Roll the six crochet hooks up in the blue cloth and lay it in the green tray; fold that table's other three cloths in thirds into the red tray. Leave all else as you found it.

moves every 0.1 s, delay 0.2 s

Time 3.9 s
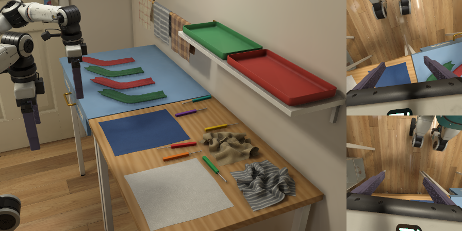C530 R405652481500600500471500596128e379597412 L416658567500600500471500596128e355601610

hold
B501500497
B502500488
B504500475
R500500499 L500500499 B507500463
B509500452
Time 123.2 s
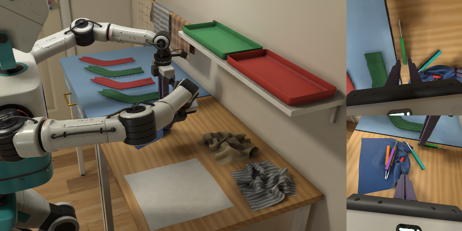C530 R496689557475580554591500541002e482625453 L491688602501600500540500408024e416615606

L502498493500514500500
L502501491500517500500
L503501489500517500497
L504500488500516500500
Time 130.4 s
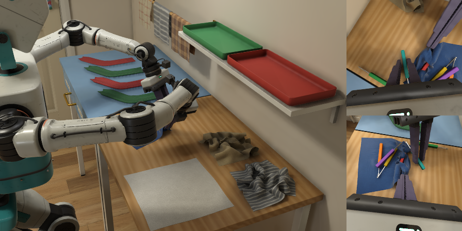C530 R496689557475580554591500541002e482625453 L499693581536591478449500414021e404622620

hold
L500500501500500500494
L500500501500500500495
L500500500500500500496
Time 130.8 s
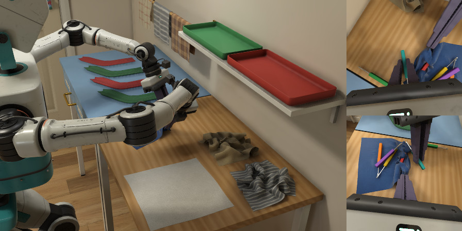C530 R496689557475580554591500541002e482625453 L499693581536591478449500414012e404622620

hold
L500500500500500500497
L500500500500500500497
L500500500500500500497
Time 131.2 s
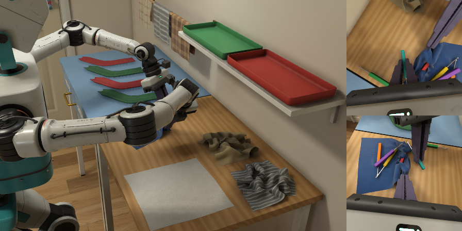C530 R496689557475580554591500541002e482625453 L499693581536591478449500414010e404622620

L500500500500500500497
L500500500500500500497
hold
L500500500500500500497
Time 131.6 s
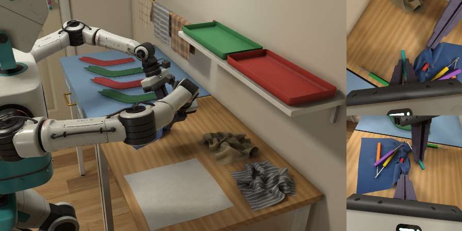C530 R496689557475580554591500541002e482625453 L499693581536591478449500414010e404622620

hold
hold
L501496499
L503492499
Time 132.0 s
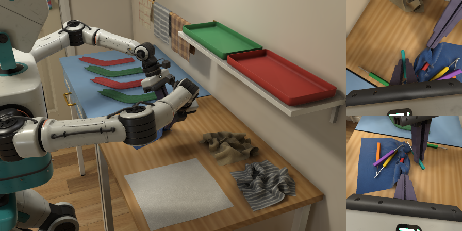C530 R496689557475580554591500541002e482625453 L499693581536591478449500414010e404622620

L505489499
L505488499
L505489499
L506491500500499500500
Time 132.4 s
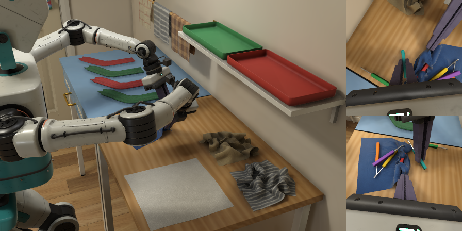C530 R496689557475580554591500541002e482625453 L501689581536591478449500414010e405621619

L508495501500494500500
L509498504500487500500
L510500505500485500500
L512501505500485499500
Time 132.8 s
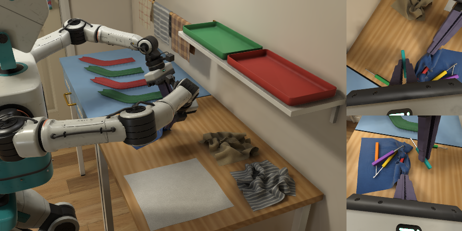C530 R496689557475580554591500541002e482625453 L504686581537591481455500411010e407619617

L513501506500484499500
L513501507500484500500
L514500507500485500500
L514501507501485500500
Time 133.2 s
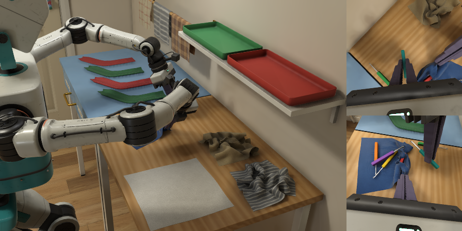C530 R496689557475580554591500541002e482625453 L509686584541590490478499403010e410617613

L514501507501485500500
L515501507500485500500e512496483
L514502507500485500500
L514501507500485499500
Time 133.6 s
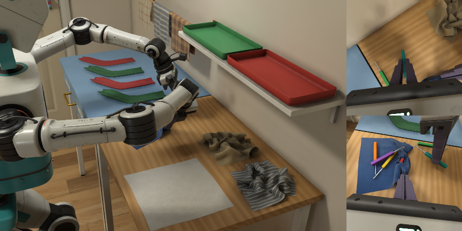C530 R496689557475580554591500541002e482625453 L515687587542591500501500400010e416616607

L513501507500484499500
L511502506501484500500
L510502505501485500500
L510502505500486500500
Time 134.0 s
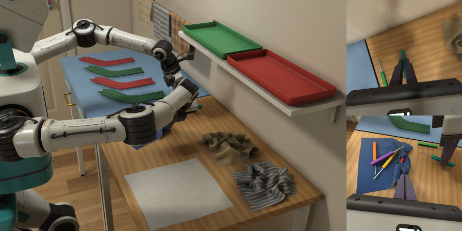C530 R496689557475581554591500541002e482625453 L521687590541591510525499403010e421617599

L507503504500491500500
L505506503
L504507503
L503508503
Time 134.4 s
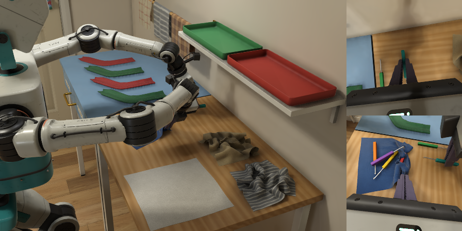C530 R496689557475580554591500541002e482625453 L524689592538591517541500409010e425620593

L503507502
L502506501500500500514
L501503500
hold
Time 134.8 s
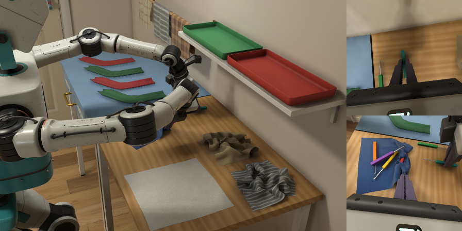C530 R496689557475580554591500541002e482625453 L526692593539591517540500409010e426622592

hold
hold
hold
hold
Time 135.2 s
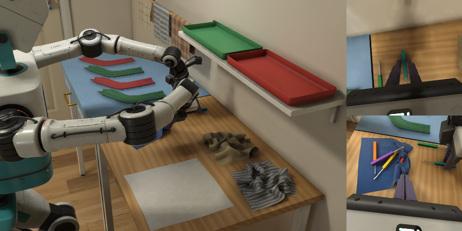C530 R496689557475580554591500541002e482625453 L526693593539591517540500409024e426622592

hold
L499499500
L494494499
L489489498
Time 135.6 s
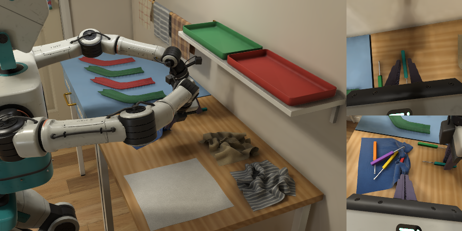C530 R496689557475580554591500541002e482625453 L526692593539591517540500409024e426622592

L486487497
L487487497
L492492499
hold
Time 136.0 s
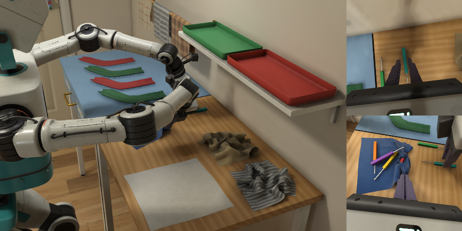C530 R496689557475580554591500541002e482625453 L521688592539591517541500409024e422616597

hold
L500500499
hold
hold
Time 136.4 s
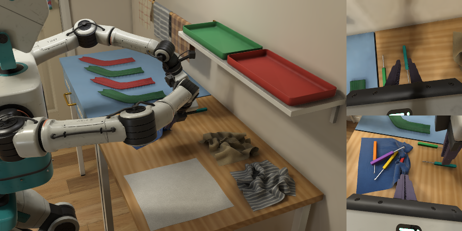C530 R496689557475580554591500541002e482625453 L520686592539591517541500409024e421615598

hold
hold
hold
L492499500498500505504
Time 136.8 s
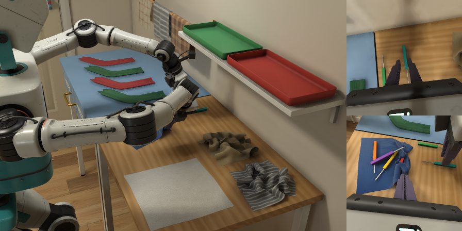C530 R496689557475580554591500541002e482625453 L520686592539591517540500409024e421615598

L482498500496500509509
L475498500496501511500
L470497501496501511513
L467497500495500511500
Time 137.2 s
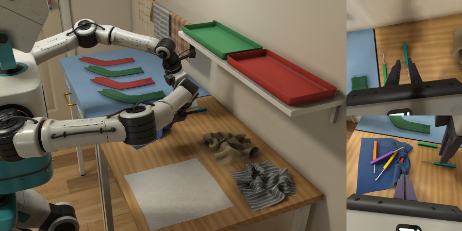C530 R496689557475580554591500541002e482625453 L515686592530594513540500409024e421615599

L466497500495500511504
L468498500495500512500
L470498499495500512500
L474502498497500509500
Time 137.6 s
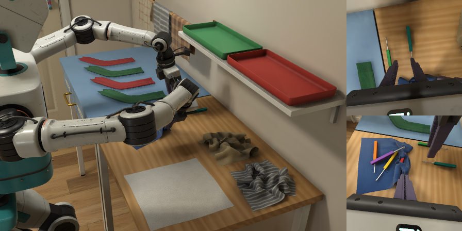C530 R496689557475580554591500541002e482625453 L500684592515599506540500408042e417613604

L477505497498500506500
L481508498498500505500
L485509498498500504500
L491510498
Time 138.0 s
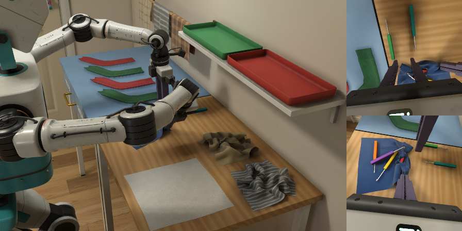C530 R496689557475580554591500541002e482625453 L489686591503600501540500408042e414613607

L497511499
L499512500
L500512500
L500510500
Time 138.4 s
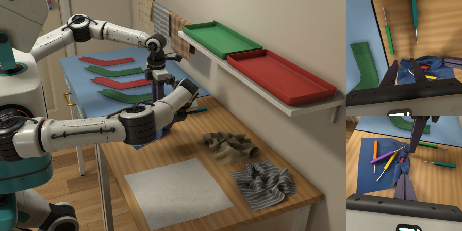C530 R496689557475580554591500541002e482625453 L486690590500600500540500408042e413615609

L501507500
L501504501
L500501500
hold
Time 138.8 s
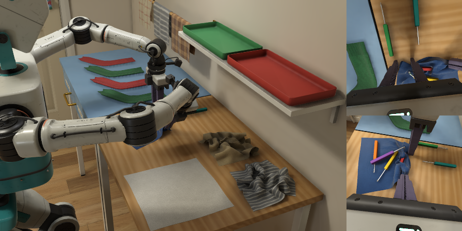C530 R496689557475580554591500541002e482625453 L486694590500600500540500408042e414616609

L500500500500500500460
L500500500500500500460
L500500500500500501460
hold
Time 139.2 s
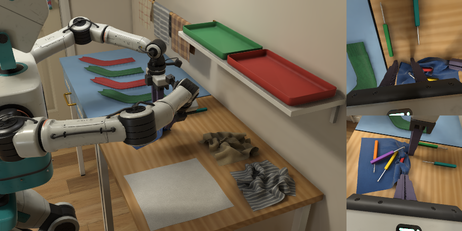C530 R496689557475580554591500541002e482625453 L486694590500600500540500408042e414616609

L500500500500500500490
L500500500500500500495
hold
hold
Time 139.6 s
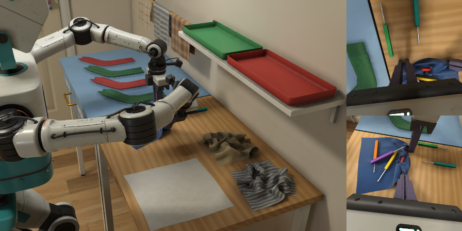C530 R496689557475580554591500541002e482625453 L486694590500600500540500408011e414616609

hold
hold
hold
hold
